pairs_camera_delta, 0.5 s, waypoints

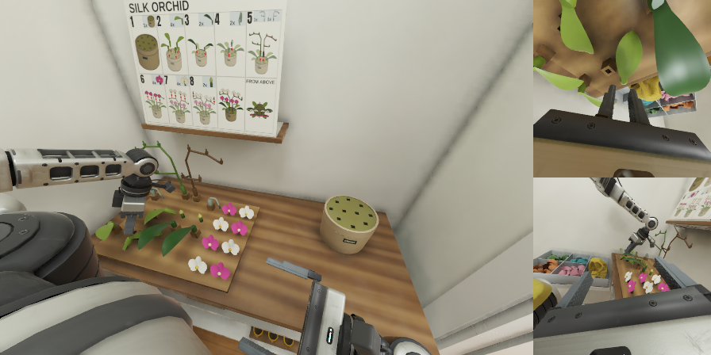R -9 205 295, -93 -23 29, 34 -83 43, 110. L -404 144 523, -38 87 31, 48 47 -74, 23. Base. Head 35 36. Camera 520, 0 -81 -59

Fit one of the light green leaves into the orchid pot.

L: position x=-19 y=+42 z=+13 rotation rx=+0.0 ry=+0.4 rz=+0.3 | base forward=+0 left=+0 turn_left=+0.0
